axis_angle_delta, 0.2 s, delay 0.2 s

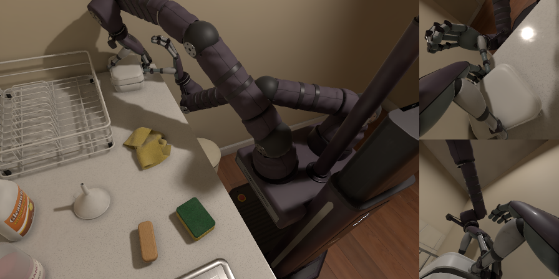R 577 423 1023, 32 88 34, 1 -36 93, 113, tips 13 -23 137, 21 104 141, 4 105 140, -13 105 136, -28 108 120. L 610 504 961, 19 24 -95, 6 96 26, 114, tips 12 32 134, 21 -103 141, 4 -102 140, -12 -101 136, -28 -102 121. Camera -298 639 1570, 56 -34 -75, -43 -90 9

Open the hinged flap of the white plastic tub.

right position: -0.2 0.8 0.6; rotation: 0.95 -0.28 0.13 2.4; gripper: 10.4; thumb: 0.8 0.9 0.3; index: 0.0 0.0 0.0; middle: 0.0 0.0 0.0; ring: 0.0 0.0 0.0; little: 0.0 0.0 0.0
left position: 0.1 -1.1 -0.6; rotation: -0.98 0.19 -0.07 1.3; gripper: 10.8; thumb: 0.4 -1.7 0.7; index: 0.0 0.1 0.0; middle: 0.0 0.2 0.0; ring: 0.0 0.1 0.0; little: 0.0 0.0 0.0
